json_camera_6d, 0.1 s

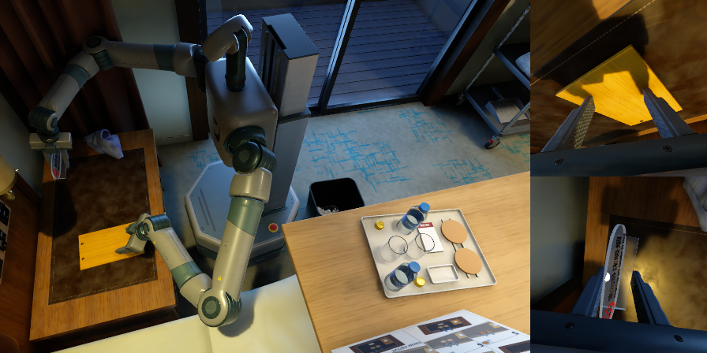R -820 -48 1368, -26 57 78, 93 -7 36, 41. L -528 239 1288, -68 30 67, -19 81 -56, 80. Base. Camera 1769, 9 -55 -83
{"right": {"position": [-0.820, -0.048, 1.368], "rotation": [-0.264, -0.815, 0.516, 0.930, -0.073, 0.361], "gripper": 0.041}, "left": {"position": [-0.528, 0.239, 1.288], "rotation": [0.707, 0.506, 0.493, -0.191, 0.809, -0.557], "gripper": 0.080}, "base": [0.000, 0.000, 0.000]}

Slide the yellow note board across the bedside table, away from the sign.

{"right": {"position": [-0.820, -0.048, 1.368], "rotation": [-0.264, -0.815, 0.516, 0.930, -0.073, 0.361], "gripper": 0.033}, "left": {"position": [-0.496, 0.283, 1.267], "rotation": [0.721, 0.477, 0.503, -0.147, 0.814, -0.561], "gripper": 0.080}, "base": [0.000, 0.000, 0.000]}
